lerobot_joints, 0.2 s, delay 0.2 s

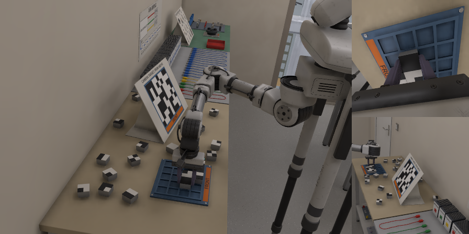R joints 42 92 -100 128 86 -82 -3, 586 137 37, -1 -1 -100, 100 -1 -1, 40. Torso joints 684. Base. Camera 546 1118 818, 9 -88 -47, -99 -14 7
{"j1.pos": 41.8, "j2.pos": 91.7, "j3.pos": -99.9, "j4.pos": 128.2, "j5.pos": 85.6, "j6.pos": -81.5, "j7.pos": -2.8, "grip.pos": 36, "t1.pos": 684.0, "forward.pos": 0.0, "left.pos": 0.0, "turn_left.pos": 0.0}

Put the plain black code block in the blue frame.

{"j1.pos": 41.8, "j2.pos": 91.7, "j3.pos": -100.0, "j4.pos": 128.2, "j5.pos": 85.6, "j6.pos": -81.6, "j7.pos": -2.7, "grip.pos": 50, "t1.pos": 683.8, "forward.pos": 0.0, "left.pos": 0.0, "turn_left.pos": 0.0}
